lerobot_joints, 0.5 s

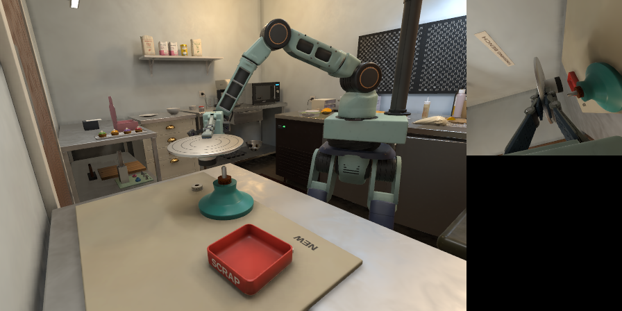R joints 50 59 -3 89 98 88 -58, 600 -288 176, 86 51 -2, -2 0 -100, 6. Torso joints 382. Camera 1077 101 306, -80 -53 -28, -53 84 -5
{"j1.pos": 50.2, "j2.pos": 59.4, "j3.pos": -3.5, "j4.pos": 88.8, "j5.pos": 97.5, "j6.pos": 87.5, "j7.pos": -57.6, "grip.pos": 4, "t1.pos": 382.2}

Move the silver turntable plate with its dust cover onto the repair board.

{"j1.pos": 51.1, "j2.pos": 67.2, "j3.pos": -1.9, "j4.pos": 76.7, "j5.pos": 107.8, "j6.pos": 76.9, "j7.pos": -54.7, "grip.pos": 0, "t1.pos": 382.2}
